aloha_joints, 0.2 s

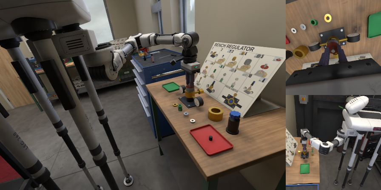R joints -56 101 88 119 -100 -87 -62, 660 -29 964, 0 1 -100, 1 100 1, 25. Torso joints 653. Base. Camera 309 -633 1282, 12 88 -46, 96 -22 -17
[-0.982, 1.755, 1.529, 2.081, -1.750, -1.523, -1.085, 0.23, 0.653, 0.000, 0.000, 0.000]

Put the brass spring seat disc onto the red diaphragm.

[-1.002, 1.775, 1.484, 2.111, -1.789, -1.544, -1.101, 0.44, 0.654, 0.000, 0.000, 0.000]
